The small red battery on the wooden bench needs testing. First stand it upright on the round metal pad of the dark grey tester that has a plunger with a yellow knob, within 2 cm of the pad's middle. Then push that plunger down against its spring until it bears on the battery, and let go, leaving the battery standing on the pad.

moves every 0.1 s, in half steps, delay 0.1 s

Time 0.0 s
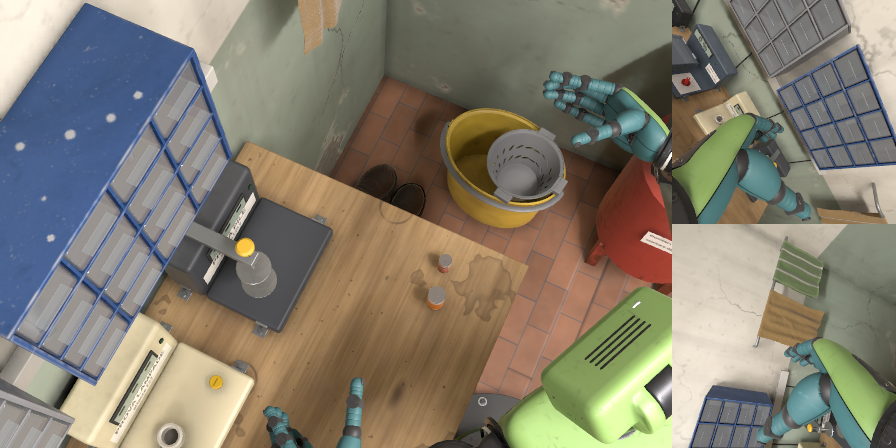C569 R571747383402483493488530595096t515488623i521606624m504606625r487607622l472604602e639824396 L486747286478510597589460524096t515512623i521394624m504394625r487393622l472396602e476788199

hold
Rm500498500
Ri498500500m500481499r500489501l500498501
Ri496500500m500456485r500458494l502476507
Ri495500500m502444462r502436467l506446496
Rm502457456r503448447l507438468
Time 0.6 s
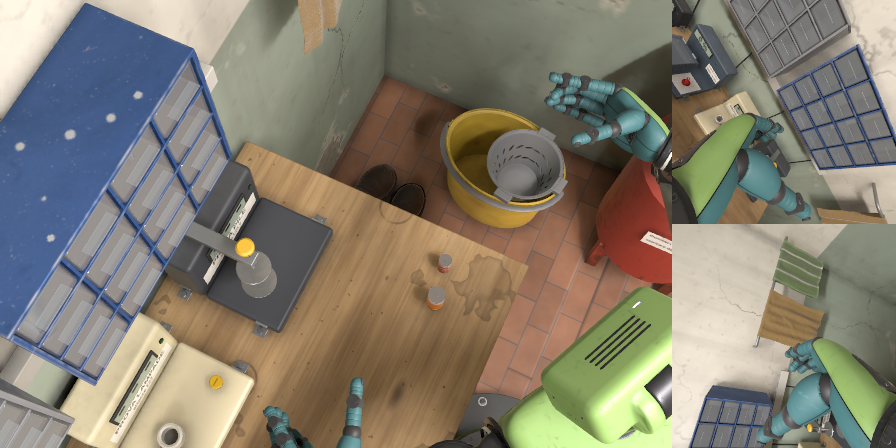C569 R571747383402483493488530595082t515488623i518606624m504563611r488565615l474579609e639824396 L486747286478510597589460524096t515512623i521394624m504394625r487393622l472396602e476788199

Ri498500500m502481467r502476454l504461454
Rr501496475l502487462
Rm500499493l500501484
Ri499499500m500500496r500500496l501500495
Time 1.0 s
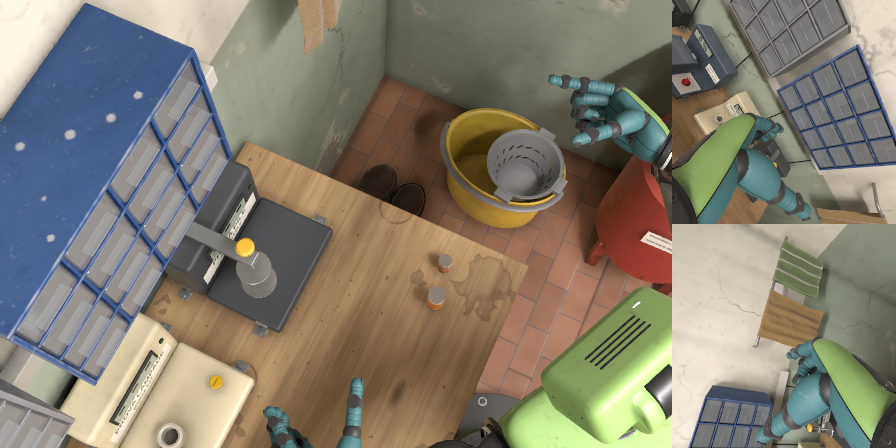C569 R571747383402483493488530595072t515488623i516605624m506544578r490540569l478539563e639824396 L486747286478510597589460524096t515512623i521394624m504394625r487393622l472396602e476788199

R498506504t500503501i500497501l501500497
R496514507501500498500t500508502i500492502m500500497r500500497
R494532515503498495500t500502500i500497501m500500499r500500499l500500499
R489552524506496489500t500502500r500500501
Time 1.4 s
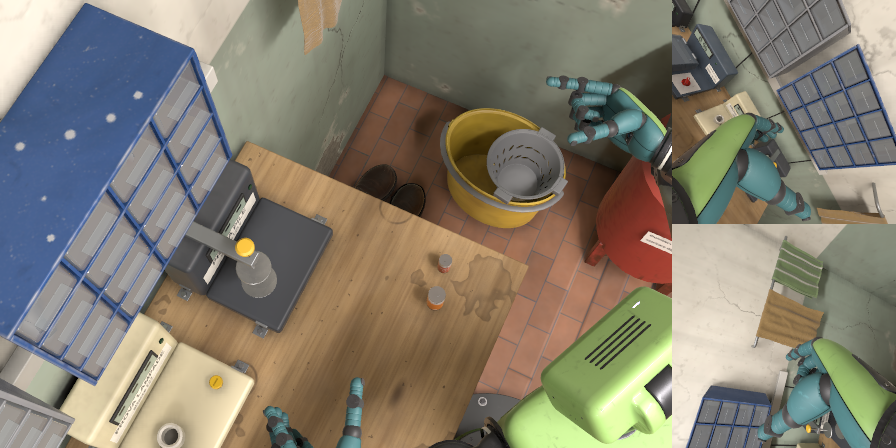C569 R570751385401484493488529595064t515493624i515599626m506544574r490540565l479539560e640828395 L486747286478510597589460524096t515512623i521394624m504394625r487393622l472396602e476788199

R486572531507496488500r500500501
R484586534508496489500t500501500
R485596533508494489500i500499500
R486602526508494486500t500503500
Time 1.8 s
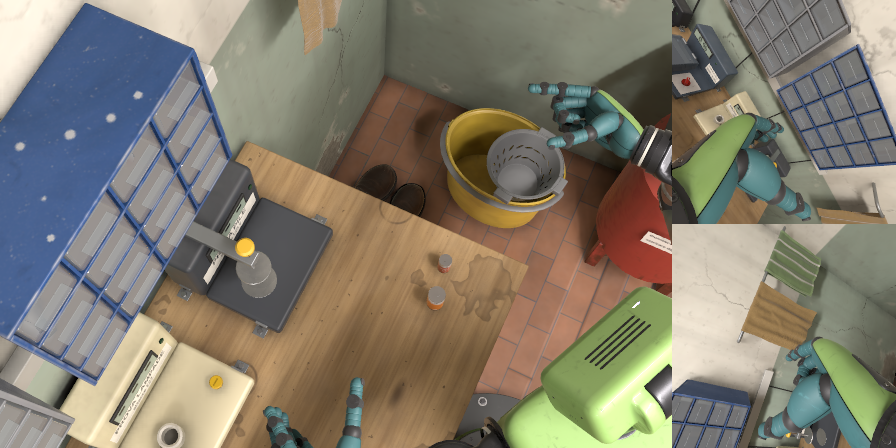C569 R567769392401494488487524596065t515493624i515600625m506544574r490540566l479539560e647845386 L486747286478510597589460524096t515512623i521394624m504394625r487393622l472396602e476788199

R487602520509496484500t500504501i500498501
R488602514510496485500t500509502i500493502m500500499r500500499l500500499
R488604509510494485500t500503501i500497501m500500501r500501500l501500500
R489606503509494484500t500509501i500491501m500500499r500500499l500500499
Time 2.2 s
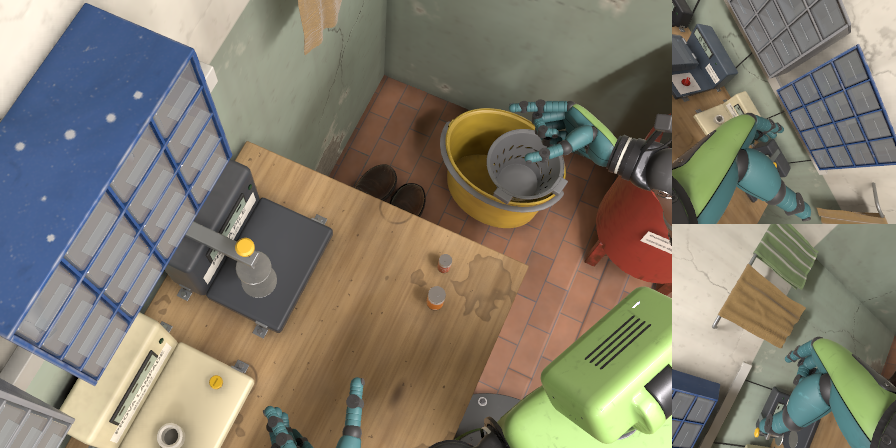C569 R564789395401504485486520597057t515499625i515596627m506544574r490540566l478539559e653857377 L486747286478510597589460524096t515512623i521394624m504394625r487393622l472396602e476788199

R491606500509494484500t500498499i500504499m500500501r500500501l501500500
R491604495509494484500t500499499i500504498
R491604491509494484500t500498499
R493604487509494484500i500501499
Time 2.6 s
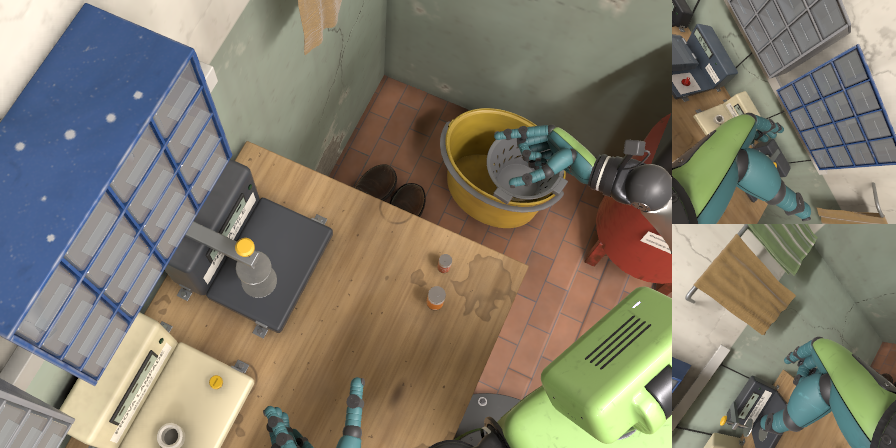C569 R562815394404518480483515597056t516500625i515596626m506544574r490540566l479539559e665869359 L486747286478510597589460524096t515512623i521394624m504394625r487393622l472396602e476788199

R495602484510496485500t500502500i500497500
R494602481510494485500t500502500i500495500
R494602478509494484500t500503500
R493600476509494484500t500503500i500497500
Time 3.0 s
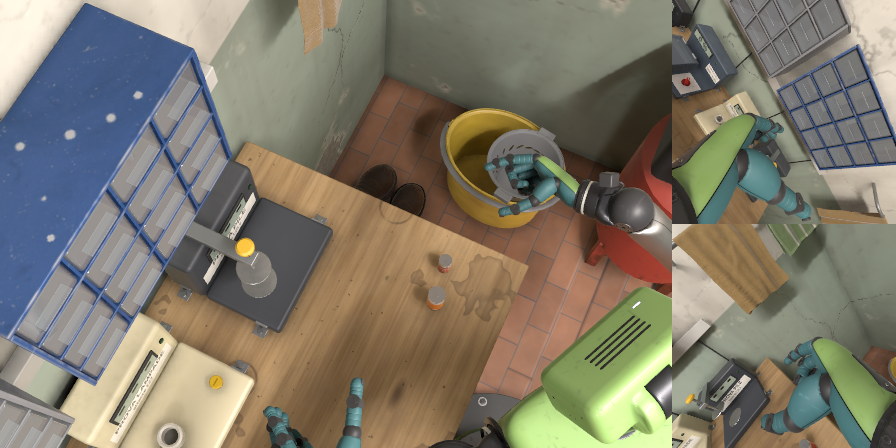C569 R561835390407529478480510598052t516502625i515593626m506544574r490540566l479539559e671872348 L486747286478510597589460524096t515512623i521394624m504394625r487393622l472396602e476788199

R492600473509494482500t500501500
R493598471509494482500t500510500i500490500m500500499r500500499l500500499
R491600470511494483500t500502500i500499500m501500500r500501500l499500500
R489600469512492482500t500503500i500497500r500501500
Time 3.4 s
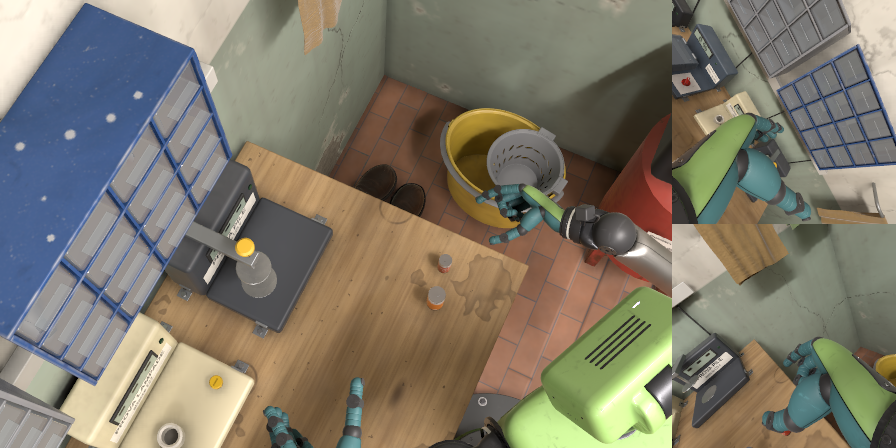C569 R559860383413543477476505597042t516508625i515586626m506544574r490540566l479539559e677874335 L486747286478510597589460524096t515512623i521394624m504394625r487393622l472396602e476788199

R487590470510492481500t500502500i500497500l500500501
R487576473509494482500t500513499i500486499m500500498r500500498l501500499
R491558479508496486500t499503500i499498500m499500500r500499500l501500500
R493536487505496491500t500506500i500495500m499500500
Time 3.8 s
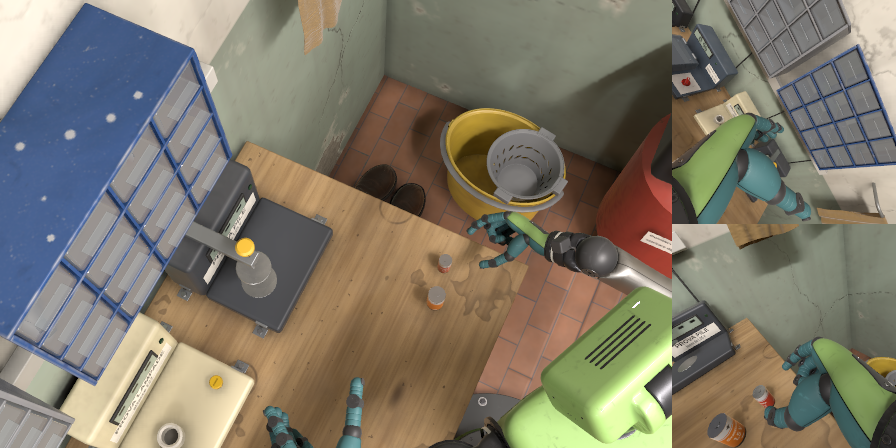C569 R557878378420555476472501596031t515515624i515578625m507544573r490541565l479539559e676876330 L486747286478510597589460524096t515512623i521394624m504394625r487393622l472396602e476788199

R496518495503498495500t500495500i500505500
hold
hold
hold
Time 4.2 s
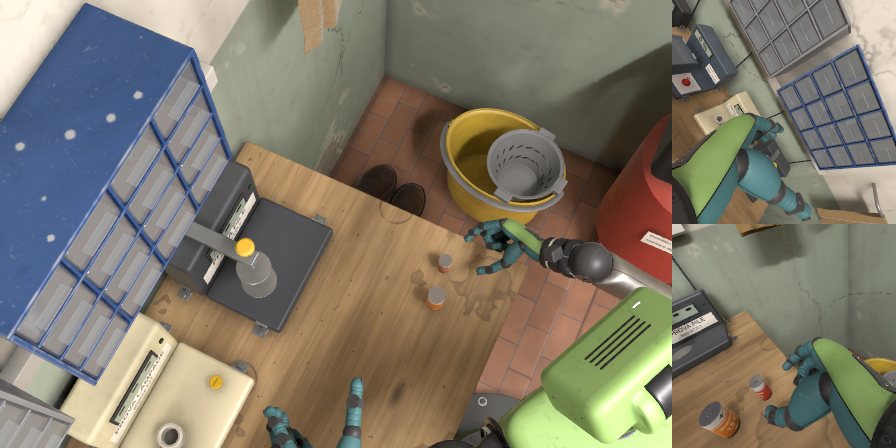C569 R556880377422557476471500596038t515511624i515583625m506544574r490540566l479539559e676877329 L486747286478510597589460524096t515512623i521394624m504394625r487393622l472396602e476788199

Rt500501500i500499500
R494502499t500504500i500497500
R483506498t500509500i500492500m500500498r500501498l500500498
R468512496t500501500i500499500m500500501r500501500l500500501
R458516498502500501500t500504500i500496500m501500500l500501500
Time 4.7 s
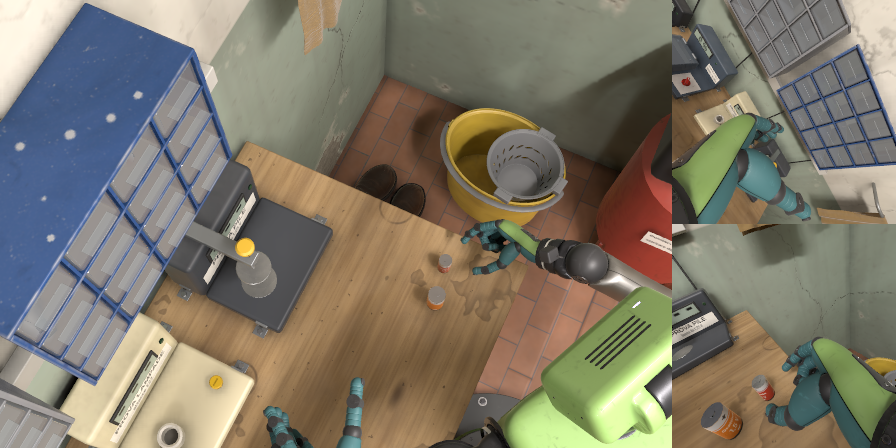C569 R553881377421557476471500596030t515516624i515578625m506544573r490540565l479539558e672879329 L486747286478510597589460524096t515512623i521394624m504394625r487393622l472396602e476788199

R455520494t499500500i500499500m500500501r500500501l500500501
R459522492t500503500i500495500
R468518492t500501500i500498500
R480514494t500503500i500497500
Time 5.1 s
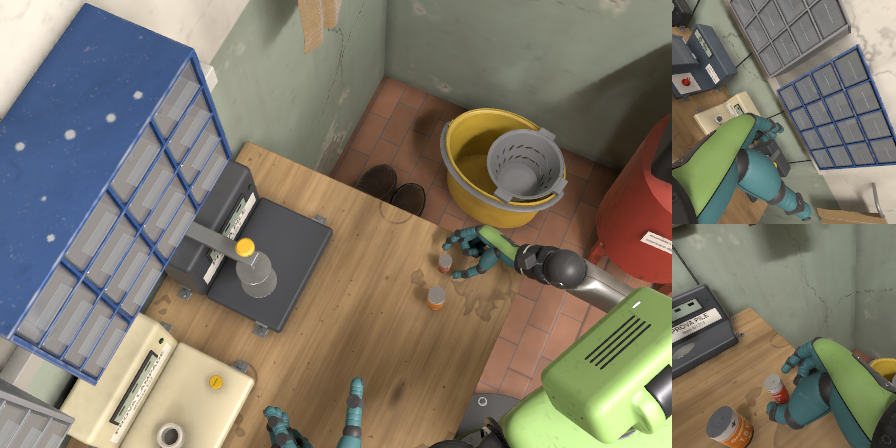C569 R544885375421557477471499596028t515517624i515575626m506544574r490541566l479539559e663883327 L486747286478510597589460524096t515512623i521394624m504394625r487393622l472396602e476788199

Rt500501500i499500500
R498502499i499500500
Ri500501500
Rt500505500i500494500
Rt500511500i501488500
